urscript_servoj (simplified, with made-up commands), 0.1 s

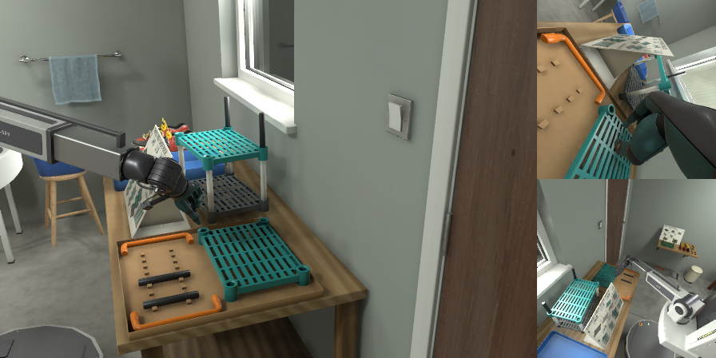R joints 33 80 183 47 -87 -139, 669 -231 145, 45 7 -89, -4 100 5, 7, tips 15 29 122, 16 66 123, 6 36 87, -8 31 78, -18 32 70. Torso joints 702. Base. Camera 618 -1507 738, 19 91 -36, 98 -21 -2
servoj([0.5757, 1.3918, 0.183, 0.8198, -1.5224, -2.4309])
rq_move(236)
set_thumb([0.015, 0.029, 0.122])
set_index([0.016, 0.066, 0.123])
set_middle([0.006, 0.036, 0.087])
set_ring([-0.008, 0.031, 0.078])
set_little([-0.018, 0.032, 0.070])
set_torso([0.702])
set_base([0.000, 0.000, 0.0000])

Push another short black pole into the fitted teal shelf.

servoj([0.6285, 1.3565, 0.207, 0.7292, -1.5853, -2.4812])
rq_move(235)
set_index([0.016, 0.066, 0.122])
set_middle([0.006, 0.035, 0.086])
set_little([-0.017, 0.032, 0.070])
